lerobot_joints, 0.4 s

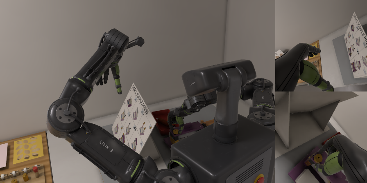R joints 87 59 -87 129 -125 75 -111, 446 -186 140, 0 1 -100, 100 10 0, 16, tips 13 26 124, 17 68 125, 6 44 63, -10 42 57, -22 41 51. L joints 134 32 -86 91 96 -97 59, 456 118 469, 0 0 -100, -100 0 0, 96, tips 15 12 123, 21 -106 124, 4 -106 125, -13 -107 122, -28 -104 102. Torso joints 442. Base. Camera -400 550 912, 75 -48 -45, -57 -82 -8
{"right_j1.pos": 86.9, "right_j2.pos": 59.0, "right_j3.pos": -87.4, "right_j4.pos": 128.8, "right_j5.pos": -125.3, "right_j6.pos": 75.0, "right_j7.pos": -111.3, "right_grip.pos": 16, "right_thumb_x.pos": 12.8, "right_thumb_y.pos": 25.6, "right_thumb_z.pos": 124.1, "right_index_x.pos": 16.8, "right_index_y.pos": 68.2, "right_index_z.pos": 125.2, "right_middle_x.pos": 6.3, "right_middle_y.pos": 44.5, "right_middle_z.pos": 63.1, "right_ring_x.pos": -9.8, "right_ring_y.pos": 41.5, "right_ring_z.pos": 56.5, "right_little_x.pos": -22.0, "right_little_y.pos": 41.4, "right_little_z.pos": 51.3, "left_j1.pos": 134.0, "left_j2.pos": 32.5, "left_j3.pos": -86.5, "left_j4.pos": 91.1, "left_j5.pos": 96.1, "left_j6.pos": -97.2, "left_j7.pos": 59.1, "left_grip.pos": 100, "left_thumb_x.pos": 15.0, "left_thumb_y.pos": 12.0, "left_thumb_z.pos": 123.1, "left_index_x.pos": 21.1, "left_index_y.pos": -105.6, "left_index_z.pos": 124.2, "left_middle_x.pos": 4.0, "left_middle_y.pos": -106.2, "left_middle_z.pos": 125.3, "left_ring_x.pos": -12.5, "left_ring_y.pos": -106.9, "left_ring_z.pos": 121.5, "left_little_x.pos": -28.1, "left_little_y.pos": -104.4, "left_little_z.pos": 102.2, "t1.pos": 442.3, "forward.pos": 0.0, "left.pos": 0.0, "turn_left.pos": 0.0}

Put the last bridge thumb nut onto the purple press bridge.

{"right_j1.pos": 87.2, "right_j2.pos": 58.9, "right_j3.pos": -87.3, "right_j4.pos": 128.7, "right_j5.pos": -125.0, "right_j6.pos": 75.3, "right_j7.pos": -111.3, "right_grip.pos": 22, "right_thumb_x.pos": 14.8, "right_thumb_y.pos": 21.6, "right_thumb_z.pos": 124.1, "right_index_x.pos": 15.8, "right_index_y.pos": 72.2, "right_index_z.pos": 125.2, "right_middle_x.pos": 6.3, "right_middle_y.pos": 43.5, "right_middle_z.pos": 73.6, "right_ring_x.pos": -9.8, "right_ring_y.pos": 40.5, "right_ring_z.pos": 62.5, "right_little_x.pos": -21.2, "right_little_y.pos": 39.1, "right_little_z.pos": 57.6, "left_j1.pos": 134.0, "left_j2.pos": 32.5, "left_j3.pos": -86.5, "left_j4.pos": 91.1, "left_j5.pos": 96.1, "left_j6.pos": -97.1, "left_j7.pos": 59.1, "left_grip.pos": 100, "left_thumb_x.pos": 15.0, "left_thumb_y.pos": 12.0, "left_thumb_z.pos": 123.1, "left_index_x.pos": 21.1, "left_index_y.pos": -105.6, "left_index_z.pos": 124.2, "left_middle_x.pos": 4.0, "left_middle_y.pos": -106.2, "left_middle_z.pos": 125.3, "left_ring_x.pos": -12.5, "left_ring_y.pos": -106.9, "left_ring_z.pos": 121.5, "left_little_x.pos": -28.1, "left_little_y.pos": -104.4, "left_little_z.pos": 102.2, "t1.pos": 442.2, "forward.pos": 0.0, "left.pos": 0.0, "turn_left.pos": 0.0}
